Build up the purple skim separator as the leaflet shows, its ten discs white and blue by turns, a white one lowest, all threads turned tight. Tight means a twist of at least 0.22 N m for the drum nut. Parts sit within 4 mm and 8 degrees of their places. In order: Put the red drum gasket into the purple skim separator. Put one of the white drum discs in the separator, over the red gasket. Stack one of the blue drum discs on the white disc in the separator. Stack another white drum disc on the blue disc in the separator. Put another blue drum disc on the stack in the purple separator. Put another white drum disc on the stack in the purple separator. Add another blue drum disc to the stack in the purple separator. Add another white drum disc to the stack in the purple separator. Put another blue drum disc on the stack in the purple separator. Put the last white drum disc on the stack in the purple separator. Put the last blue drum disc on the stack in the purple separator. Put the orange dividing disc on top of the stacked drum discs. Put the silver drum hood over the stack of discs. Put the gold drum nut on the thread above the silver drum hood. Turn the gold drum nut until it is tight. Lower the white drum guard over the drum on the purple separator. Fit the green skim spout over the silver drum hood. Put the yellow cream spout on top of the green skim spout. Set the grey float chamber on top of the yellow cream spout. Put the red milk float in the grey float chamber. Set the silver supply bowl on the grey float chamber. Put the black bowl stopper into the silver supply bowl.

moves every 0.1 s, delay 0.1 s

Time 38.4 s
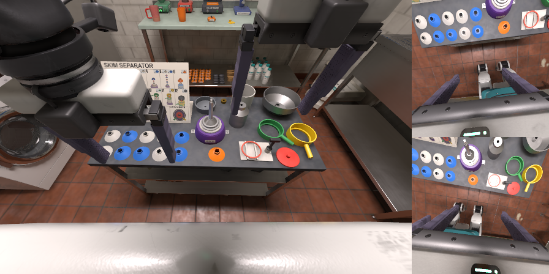C554 R533551301500600500600500500128e604498280 L467566281500600500600500501128e394517285

hold
B505500500
B518500500
B534500500
B545500500
B548500500
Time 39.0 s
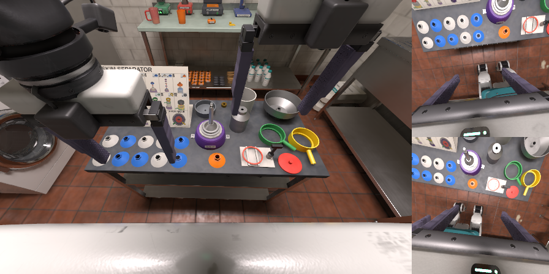C554 R533551301500600500600500500128e604498277 L467566281500600500600500501128e394518282

B543500500
B531500500
B514500500
hold
hold
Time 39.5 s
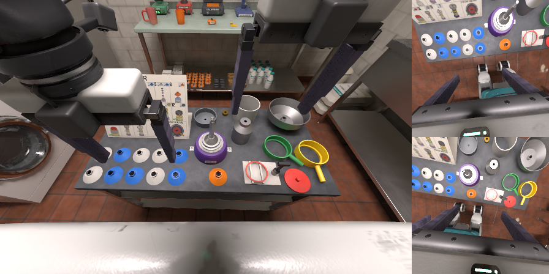C555 R533552301500600499600500500128e604497279 L467566281500600499600500501128e394517284

hold
hold
hold
hold
R505500501501502499482 L496500505
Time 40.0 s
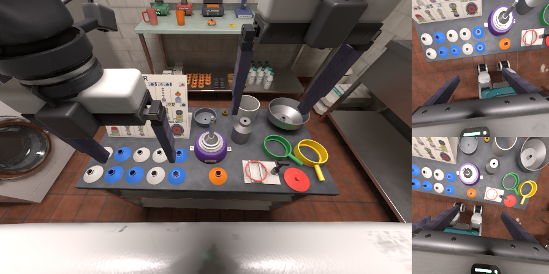C554 R533551301500600500600500500128e604498280 L467566281500600500600500501128e394517285

R511503502503504499500 L491501513e491499492
R517511504505508498500 L484502525e485500487
R520519505507512497500 L478502536e484506487
R517530505508514496500 L473504542e485512489
R514538504509514495500 L472507543e486507488
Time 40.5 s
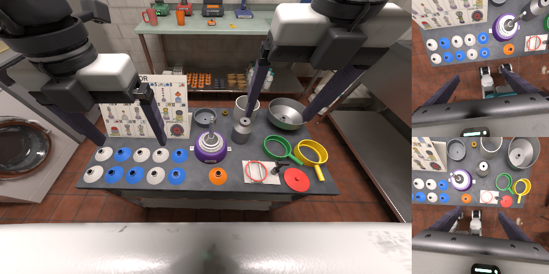C554 R540556303503600507599498488110e609499277 L460567292500600499600500501128e388519280

R512541503509514495500 L471510543e489502489
R511541503509515496500 L471510544e492505493
R511541503509515496500 L472512544e497506498
R512541503509514496500 L473513542
R512541503509514496500 L478512535
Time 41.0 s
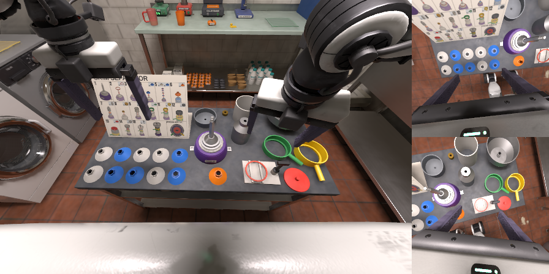C554 R548581305518596523590494457110e609503279 L443573318500600499600500501128e383523276

R512541503509515496500 L484512526
R511542503509515496500 L491511514
R511544502509514496500 L497508505
R511547502509513497500e478524522 L500504501
R510549502508512497500 L501501500
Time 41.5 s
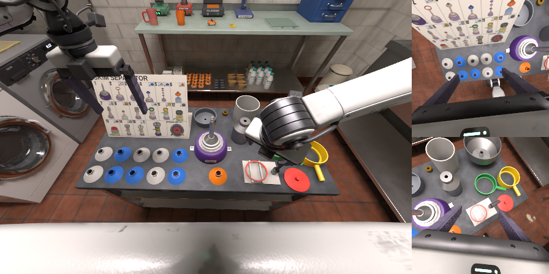C554 R553603306531590531576496435110e601513289 L436578327500600499600500501128e383526277

R507550501506509498500
R505550501504506498500
R503543500502503499500
R501534500501501500500e500534502 Le500501500
R500521500e503525499
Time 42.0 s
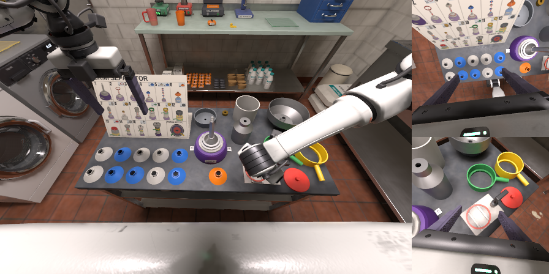C554 R557632307541585534565500424110e591531299 L437578327500600500600500501128e383526276

R500511500e503512499
R499504500
R500501500
hold
hold
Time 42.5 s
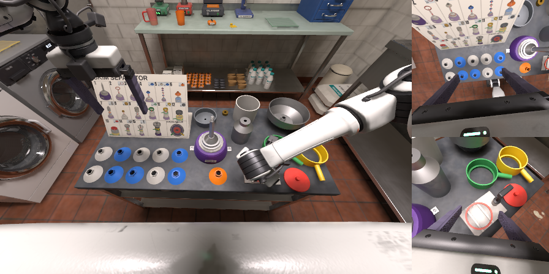C554 R557636307540585535565500424110e591538298 L437578327500600500600500501128e383526277

R500505500
R500510500
R500514500500501500500
R500515500
R500511500
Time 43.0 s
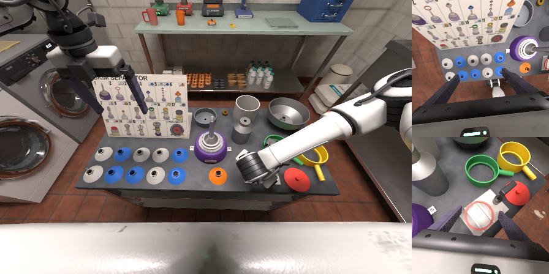C554 R557641307541585534564500424110e591541299 L437578327500600500600500501128e383526277

R500505500500500500481
R499503500
hold
hold
hold
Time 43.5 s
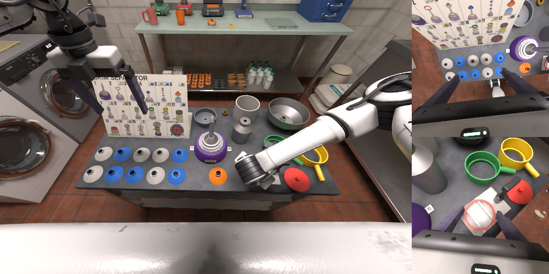C554 R557643307541585534564500424094e589543299 L437578327500600500600500501128e383526277

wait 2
R501500500500500500497
hold
R500500500
hold
R500496500
R500490500
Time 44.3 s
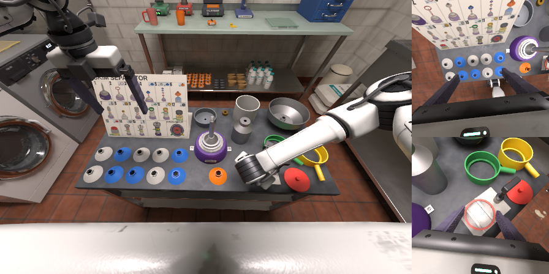C554 R557643307541585534564500424093e590543299 L437578327500600500600500501128e383526277

R498478501500499500500
R495463503500498500500
R491453506500497500500
R486450509500495500500
R481452513500493500500
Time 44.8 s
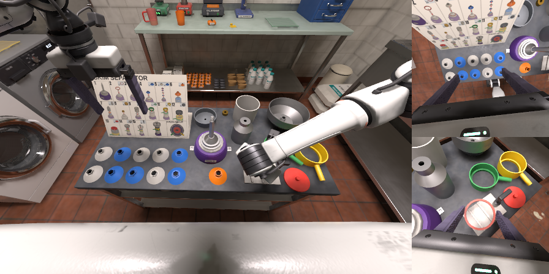C554 R555627309539585536567500426093e592533298 L437578327500600500600500501128e383526277

R477454515500491499500
R474455516500490499500e489468499
R473455517500490500500
R471457518500490500500
R468461520500489500500
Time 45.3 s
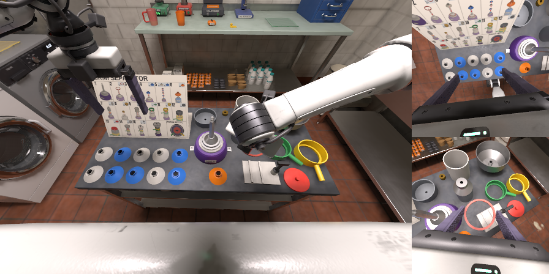C554 R543604316534585541577500437093e589516297 L437578327500600500600500501128e383526277

R463467523500489500500
R459474525500489500500
R456482527500488500500
R455491528500489500500
R462500524501491500500
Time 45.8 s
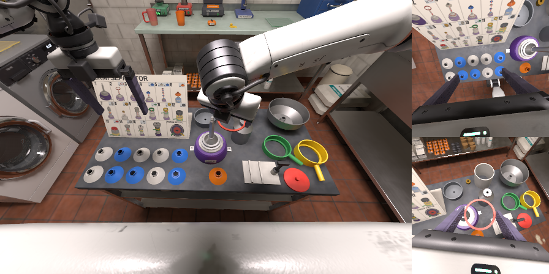C554 R523585328524585547589499454093e577508298 L437578327500600500600500501128e383526277

R473507517501493501500
R485509510501496501500
R494509504
R499507500
hold
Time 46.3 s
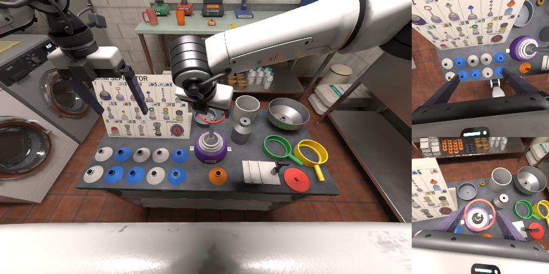C554 R507587338518585549594500466093e568511300 L437578327500600500600500501128e383526277

hold
hold
hold
R500507500
R500516500499500500500
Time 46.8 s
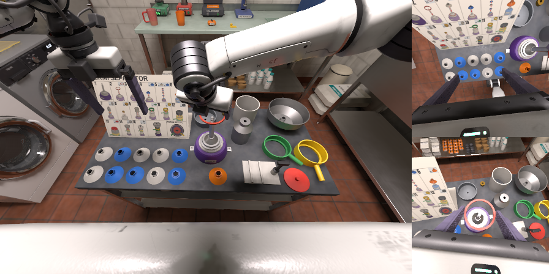C554 R508588338518585550594500466093e568512300 L437578327500600500600500501128e383526277

R500531500498500500500
R500544501
R500552501499500501500
R500552500
R500547500
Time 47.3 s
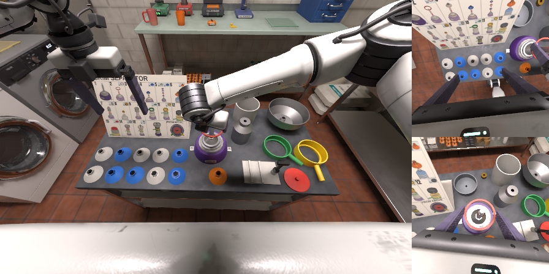C554 R508610338518586548594500466093e566522303 L437578327500600500600500501128e383526277

R500539499
R500527499
R500517499
R500511500
R500507500
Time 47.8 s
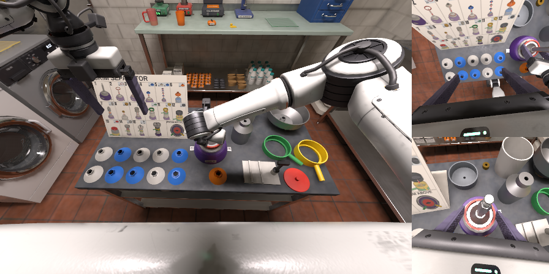C554 R508627338517586548594500466093e562534304 L437578327500600500600500501128e383526277

R500503501
hold
hold
R500500500
hold
hold
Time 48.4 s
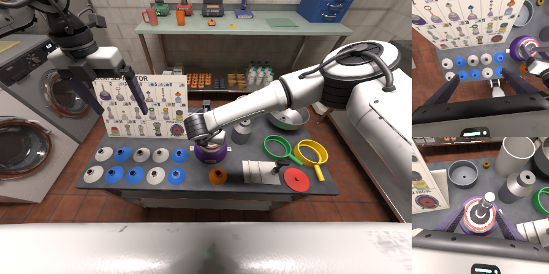C554 R508628338517586548594500466093e562534304 L437578327500600500600500501128e383526277

hold
R500501501500500500511
hold
R500502500
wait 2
R500500500
R500499500 L500500500500500500460
R500495500 L501505500500499500460
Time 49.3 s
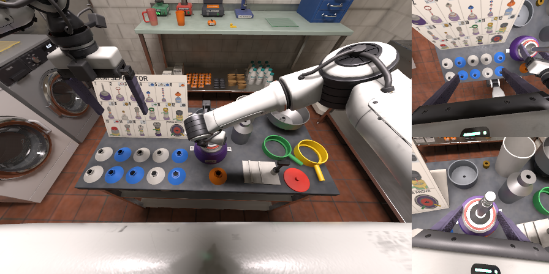C554 R508628338517586548594500466104e562535304 L437578327500600500600500501128e383526277

R500488500 L503513500500498500460
R500474500 L506526500500496500460
R501461500 L510539500500494500460
R500453500 L511548499500492500466
R501450500 L512551499500491500500
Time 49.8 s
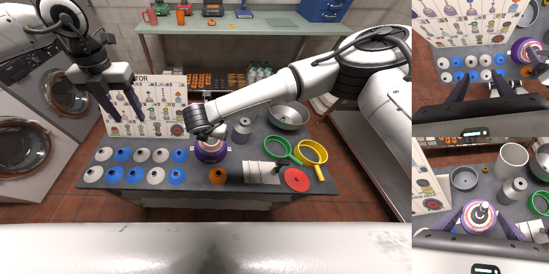C554 R508617338517586548594500466104e565528304 L439589327500600500600500507056e384530278

R506449499499500499500 L512551500501492500500
R512451497497500500500 L512551500501492500500
R522457494496499501500 L510551500500493500500e506518505
R531463491495498501500 L508551500500495500500e507517505
R539471489494499501500 L505545500501497500500
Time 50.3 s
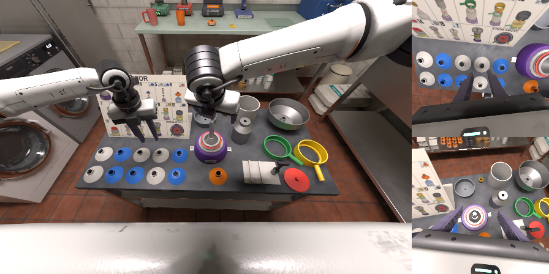C554 R513590336516588545594500467104e575513300 L446618327500600499597501522042e387541281

R544478488493499502500 L502537500
R547485487492498502500 L501524500
R548491486492498502500 L500512500
R549497486492499501500 L500505500
R549501486492499501500
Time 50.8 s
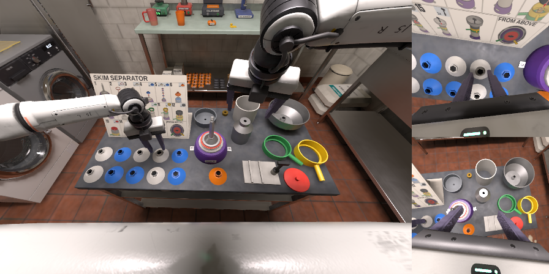C554 R535579330511593535596500471104e603510287 L447635327500600500597500525042e390549282

R550505486492498501500e540510466
R550508486492498502500
R549508486492499502500
R549508486492498501500
R549507486493498501500
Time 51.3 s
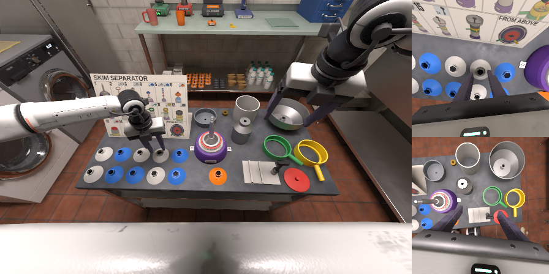C554 R562581322506598521597500474104e625518268 L447636327500600500597500525042e390549282

R549507486493498501500
R549507486492498501500
R548507486492499501500
R540508488494499501500
R530510491495499501500
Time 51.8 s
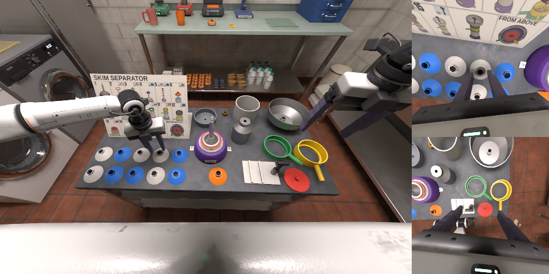C554 R592585313501600506598500478104e636527250 L447636327500600500597500525042e390549282

R517510495496499500500
R506508499
R501504500
R500501500500500500500
hold
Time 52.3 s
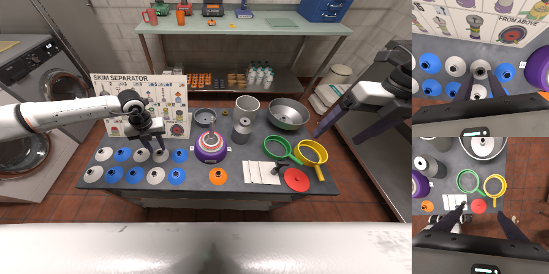C554 R601589311500600500598500480104e637530245 L447636327500600500597500525042e390549282

hold
L500505500
L500510500500499500500
L500514500
L500515500500499499500
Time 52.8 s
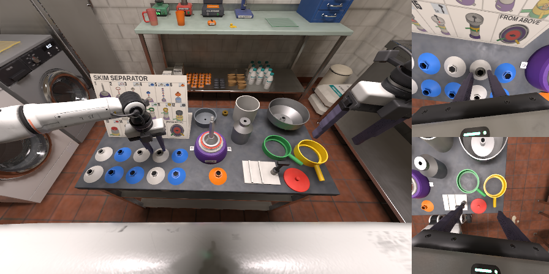C554 R601589311500600500598500480104e637530245 L447638327500600500597500525042e390550283

L500511500
L500506500500499500478
L500503500
L500502500
hold
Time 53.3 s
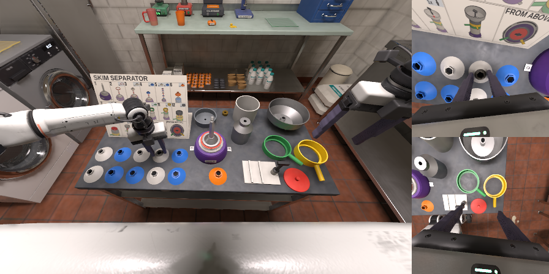C554 R601589311500600500598500480104e637530245 L447643327500600500596500527042e391552283

hold
hold
L500500500500500500494
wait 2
L500495500
L501487500
L503473501500501500500
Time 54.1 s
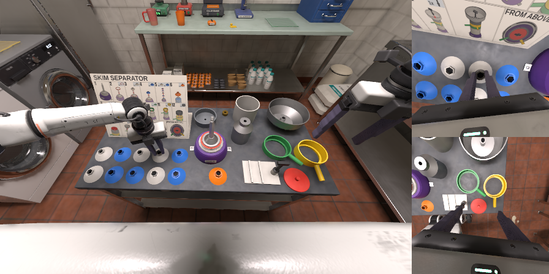C554 R601589311500600500598500480104e637530245 L447642327500600500596500527025e391552282

L506461501
L512457501499502500500
L519457503499503500500
L527459504500504500500
L532462504500505500500
